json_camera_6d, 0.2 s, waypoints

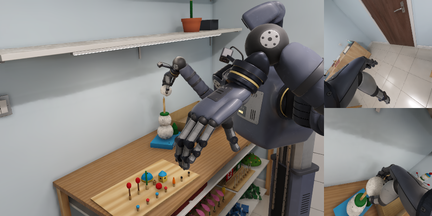R 22 -115 1608, -19 89 41, -19 -44 88, 58, tips 15 8 125, 21 80 125, 3 82 125, -13 75 121, -28 91 109. L 90 85 513, 5 95 31, 95 -14 29, 96, tips 15 12 123, 21 -106 124, 4 -106 125, -13 -107 122, -28 -104 102. Camera 1489, -5 -95 -30
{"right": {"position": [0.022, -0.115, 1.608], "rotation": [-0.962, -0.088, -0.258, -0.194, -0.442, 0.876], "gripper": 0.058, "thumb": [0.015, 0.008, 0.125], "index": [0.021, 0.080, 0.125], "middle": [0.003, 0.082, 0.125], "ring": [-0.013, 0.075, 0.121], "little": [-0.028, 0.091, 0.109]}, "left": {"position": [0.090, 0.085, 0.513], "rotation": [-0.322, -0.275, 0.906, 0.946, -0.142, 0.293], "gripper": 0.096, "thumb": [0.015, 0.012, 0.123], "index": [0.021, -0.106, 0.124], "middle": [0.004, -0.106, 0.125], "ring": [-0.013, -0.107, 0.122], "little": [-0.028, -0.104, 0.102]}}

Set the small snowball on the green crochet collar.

{"right": {"position": [0.022, -0.119, 1.618], "rotation": [-0.968, -0.092, -0.232, -0.167, -0.451, 0.877], "gripper": 0.043, "thumb": [0.016, 0.028, 0.123], "index": [0.020, 0.068, 0.124], "middle": [0.004, 0.076, 0.124], "ring": [-0.013, 0.075, 0.121], "little": [-0.028, 0.091, 0.109]}, "left": {"position": [0.090, 0.084, 0.513], "rotation": [-0.322, -0.274, 0.906, 0.946, -0.142, 0.293], "gripper": 0.096, "thumb": [0.015, 0.012, 0.123], "index": [0.021, -0.106, 0.124], "middle": [0.004, -0.106, 0.125], "ring": [-0.013, -0.107, 0.122], "little": [-0.028, -0.104, 0.102]}}
